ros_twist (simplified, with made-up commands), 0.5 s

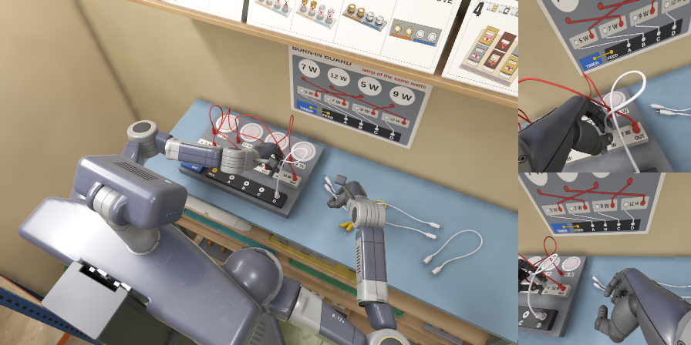R 466 -248 146, -3 64 -77, 97 -18 -19, 8, tips 17 30 106, 18 63 108, 6 43 74, -10 40 66, -22 39 60. L 522 -31 100, 12 -29 -95, -99 -13 -9, 5, tips 15 -36 124, 24 -56 126, 6 -55 126, -10 -42 56, -22 -42 51. Base. Camera -112 -419 1202, 44 33 -83, 47 -88 -9

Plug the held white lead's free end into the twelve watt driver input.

right_twist: {linear: {x: 0.062, y: -0.090, z: -0.111}, angular: {x: -0.97, y: -0.21, z: 0.33}}
right_gripper: {position: 0.008}
right_thumb: {thumb_x: 0.000, thumb_y: 0.000, thumb_z: 0.000}
right_index: {index_x: 0.000, index_y: 0.000, index_z: 0.000}
right_middle: {middle_x: 0.000, middle_y: 0.000, middle_z: 0.000}
right_ring: {ring_x: 0.000, ring_y: 0.000, ring_z: 0.000}
right_little: {little_x: 0.000, little_y: 0.000, little_z: 0.000}
left_twist: {linear: {x: 0.001, y: 0.000, z: -0.002}, angular: {x: 0.00, y: 0.00, z: 0.00}}
left_gripper: {position: 0.000}
left_thumb: {thumb_x: 0.000, thumb_y: 0.000, thumb_z: 0.000}
left_index: {index_x: 0.000, index_y: 0.000, index_z: 0.000}
left_middle: {middle_x: 0.000, middle_y: 0.000, middle_z: 0.000}
left_ring: {ring_x: 0.000, ring_y: 0.000, ring_z: 0.000}
left_little: {little_x: 0.000, little_y: 0.000, little_z: 0.000}
cmd_vel: {linear: {x: 0.000, y: 0.000}, angular: {z: 0.000}}
